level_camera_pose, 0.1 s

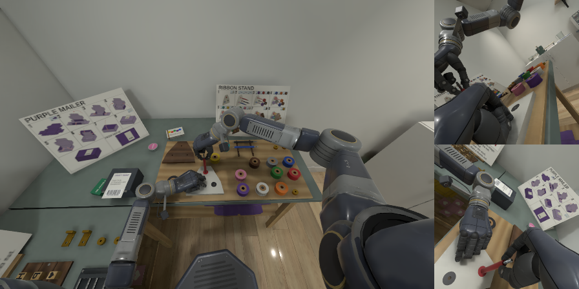R -58 504 388, 1 100 0, -100 1 6, 0, tips 14 35 124, 16 57 126, 7 44 68, -10 40 60, -21 40 54. L -60 611 312, 60 76 26, -69 65 -31, 0, tips 21 -44 80, 17 -48 124, 6 -44 75, -10 -40 66, -23 -38 59. Base. Camera 640, 0 73 68, 100 0 0
R486626347501600500400501506000t500500500i500500500m500500500r500500500l500500500 L485653328560576526431565469000t500500500i500500500m500500500r500500500l500500500 B500500500

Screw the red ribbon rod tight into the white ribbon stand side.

R486626347501600500408501539000t504516494i503483493m500500497r500501498l500501499 L485655328558577526430564469000i504515494
